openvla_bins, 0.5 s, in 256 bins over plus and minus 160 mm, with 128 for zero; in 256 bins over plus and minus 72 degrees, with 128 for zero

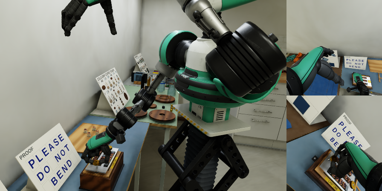R -181 262 818, -10 93 35, -99 -6 -11, 10, tips 18 29 107, 18 63 108, 6 45 63, -10 43 56, -22 42 51. L -135 -172 557, -17 78 60, 94 -5 34, 96, tips 15 12 123, 21 -106 124, 4 -106 125, -13 -107 122, -28 -104 102. Base. Camera 611, 6 -95 -31

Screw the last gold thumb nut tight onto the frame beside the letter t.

130 130 127 130 129 129 0 128 128 128 128 128 128 128 128 128 128 128 128 128 128 128 128 128 128 128 128 128 255 128 128 128 128 128 128 128 128 128 128 128 128 128 128 128 128 128 128
